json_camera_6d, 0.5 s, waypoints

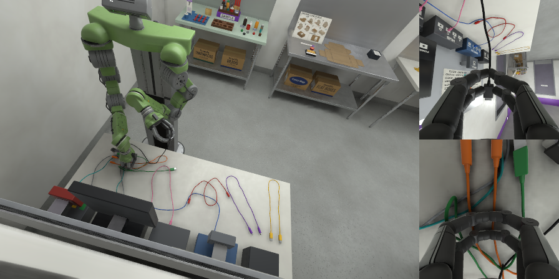R -495 150 1198, -13 57 81, 19 -78 59, 0, tips 18 -4 131, 18 5 131, -18 5 131, -18 -4 131. L -205 -4 955, 60 79 11, 64 -57 51, 0, tips 19 4 146, 18 -5 146, -18 -15 145, -18 14 146. Base. Camera 1124, 14 -57 -81
{"right": {"position": [-0.495, 0.150, 1.198], "rotation": [-0.973, -0.232, 0.005, 0.190, -0.785, 0.590], "gripper": 0.000, "thumb": [0.018, -0.004, 0.131], "index": [0.018, 0.005, 0.131], "middle": [-0.018, 0.005, 0.131], "ring": [-0.018, -0.004, 0.131]}, "left": {"position": [-0.205, -0.004, 0.955], "rotation": [-0.469, 0.236, 0.851, 0.644, -0.569, 0.512], "gripper": 0.000, "thumb": [0.019, 0.004, 0.146], "index": [0.018, -0.005, 0.146], "middle": [-0.018, -0.015, 0.145], "ring": [-0.018, 0.014, 0.146]}, "base": [0.000, 0.000, 0.000]}

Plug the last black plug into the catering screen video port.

{"right": {"position": [-0.496, 0.151, 1.200], "rotation": [-0.972, -0.234, 0.003, 0.191, -0.786, 0.588], "gripper": 0.000, "thumb": [0.018, 0.019, 0.109], "index": [0.018, -0.030, 0.096], "middle": [-0.018, -0.030, 0.096], "ring": [-0.018, 0.030, 0.095]}, "left": {"position": [-0.166, -0.015, 0.903], "rotation": [-0.440, 0.295, 0.848, 0.606, -0.600, 0.523], "gripper": 0.000, "thumb": [0.019, -0.034, 0.116], "index": [0.018, 0.046, 0.096], "middle": [-0.018, 0.036, 0.104], "ring": [-0.018, -0.037, 0.102]}, "base": [0.000, 0.000, 0.000]}
